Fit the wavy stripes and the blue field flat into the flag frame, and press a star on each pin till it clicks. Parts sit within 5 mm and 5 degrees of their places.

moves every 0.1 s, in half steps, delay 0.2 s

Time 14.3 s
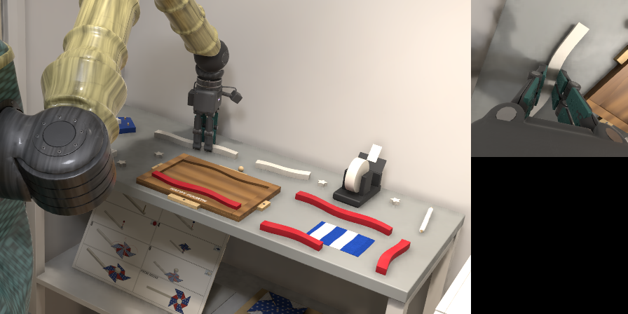C524 R501693702500600500479500402021e460562616

R497432482500472500500
R497444465500452500500
R497470452497434499500
R497490446497422499500
R495496442500416500500
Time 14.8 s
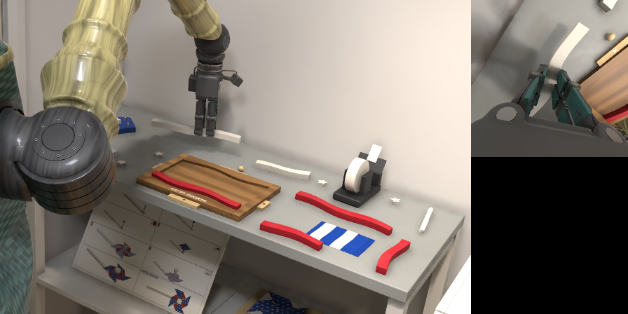C524 R501681698500600500500500400021e462551610

R496498438500412500500
R496498438500412500500
R495500440499412498500
R495500440499412498500
R494500438498412501500
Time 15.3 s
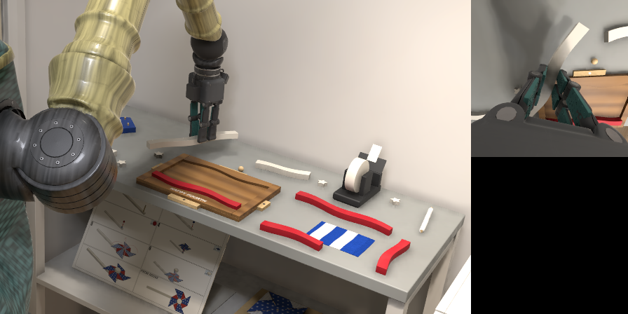C524 R500679682501600501570501429021e475538599

R496500438498412501500
R496500439500412500500
R495498440500412500500
R494498438500412500500
R494500438500412500500
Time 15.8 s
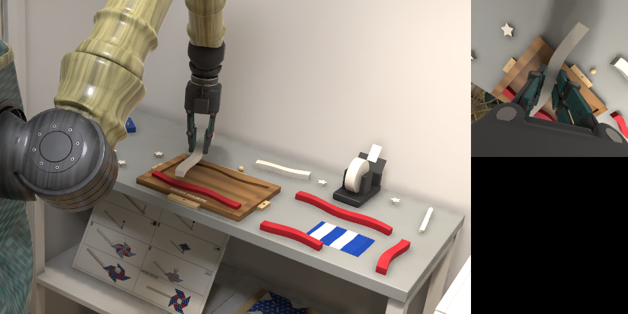C524 R499680668500600502600500495021e493530587

R494502438501414502500
R495500440501414502500
R497498446500422500500
R496500455500434500500
R494506468498454501500
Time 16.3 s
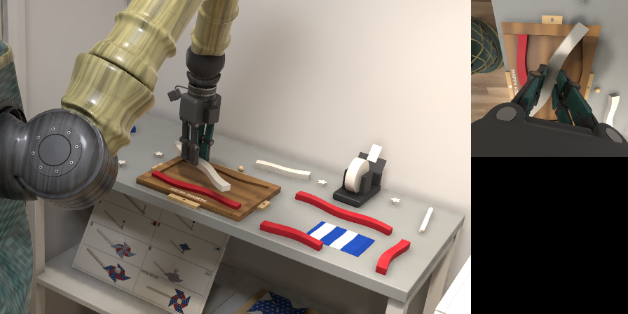C524 R498680650498600503566500575021e512528573

R497510482498474501500
R500514494498488501500
R499516498
R498512501
hold
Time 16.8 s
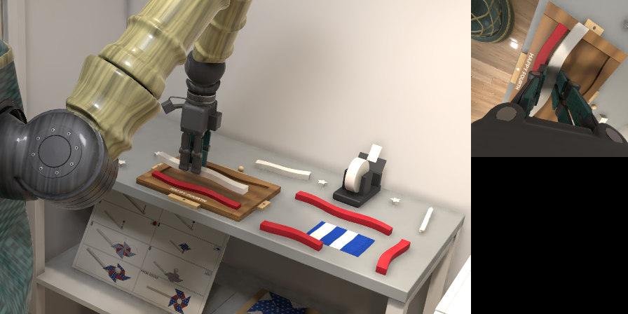C524 R498681642496600501533500594021e521531568

hold
hold
hold
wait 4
R499512498501502497500
R499526498500504496500
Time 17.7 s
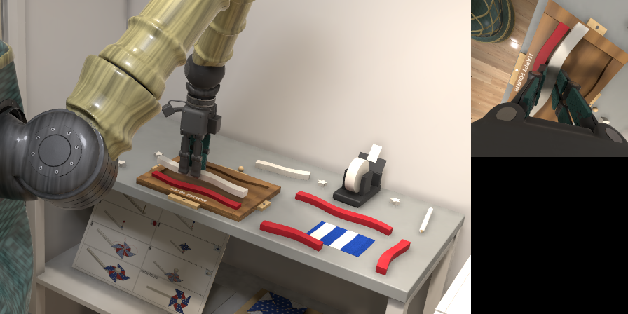C524 R498683642496600501533500594021e521531570

R499526498
R500518500
R503508497
R506502493
R502500495499500496500
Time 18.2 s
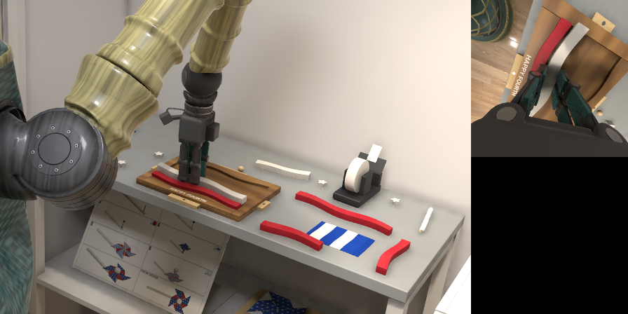C524 R498688642498600501535500594021e518532574

R499502496498500494500
R496502495496500495500
R495502491497500497510
R496500495500500500508
hold
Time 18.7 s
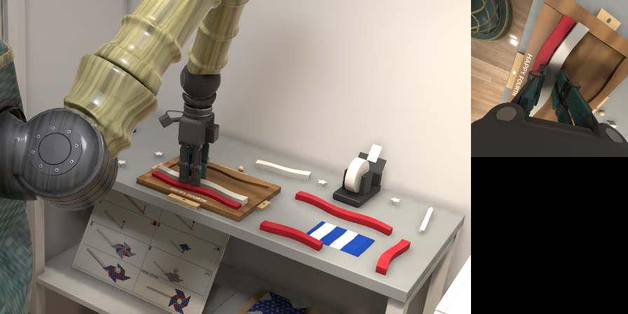C524 R498689641501600500534500594021e515532575

R499502498
hold
hold
R500488500
R504470499e511488477
R521452494e524482457
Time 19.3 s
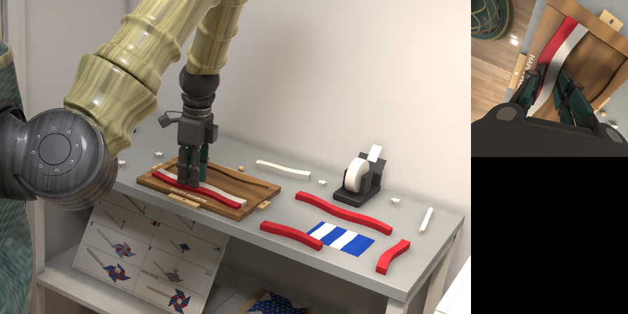C524 R498689640500600500534500594029e515531575

R545444489500502500529e538482441
R582462484e555494437
R611486477e569510440
R627500474500502500500e576520440
R635500473e574524440
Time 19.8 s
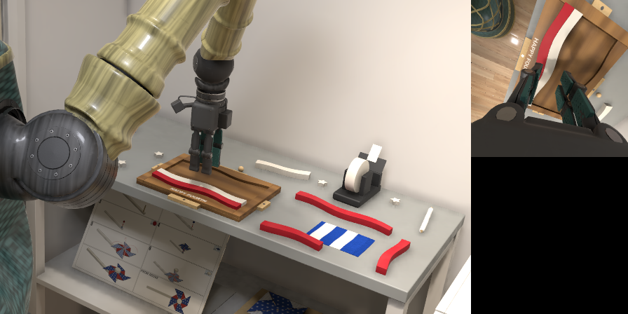C524 R507678638500600500535500594047e523528563

R635498473499502498500e569528440
R635500473499504498500e566530441
R635502473e562532443
R637500472499502498500e557534447
R637500472499502498500e554536450
